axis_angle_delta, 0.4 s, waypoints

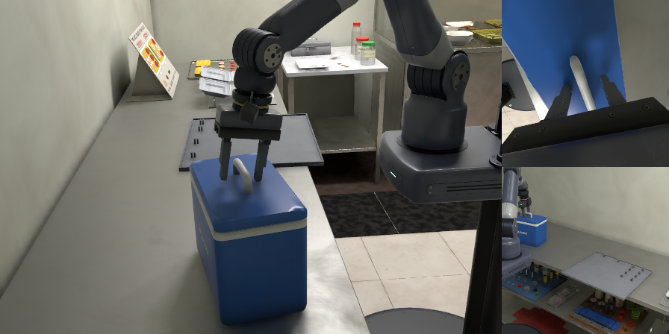R 529 304 226, 18 4 -98, 96 20 18, 54. Base. Camera 541 1224 629, -3 -92 -39, -100 5 -4

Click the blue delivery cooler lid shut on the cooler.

position: 0.0 0.0 0.0; rotation: -0.52 0.54 0.66 0.1; gripper: 8.0
base: 0.0 0.0 0.0
